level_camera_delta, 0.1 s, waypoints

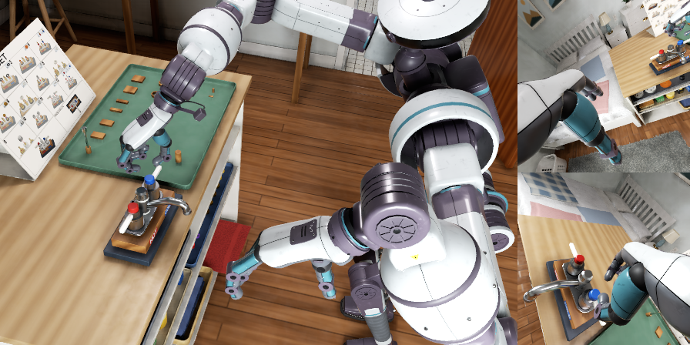R -221 923 981, 1 100 0, -89 1 -46, 16, tips 24 32 134, 26 84 135, 9 54 93. L 83 698 488, -1 100 0, 100 1 -6, 119, tips 21 14 152, 30 -130 154, 6 -130 154. Camera 1927, 4 68 73, 100 -6 0

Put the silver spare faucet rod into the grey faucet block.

R500493500500501500501t501499500i501499500m500500499 L500500500500500500500
